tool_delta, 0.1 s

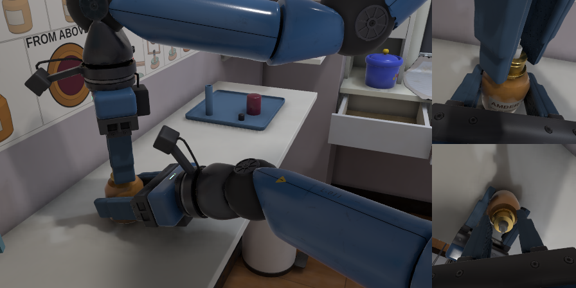R -138 274 481, 0 100 0, -34 0 94, 38. L -148 326 484, -87 29 39, 41 0 91, 59. Base. Camera 358, 0 45 90, 100 1 0

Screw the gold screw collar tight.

R500500489499500500500 L500500500500500500490 B500500500
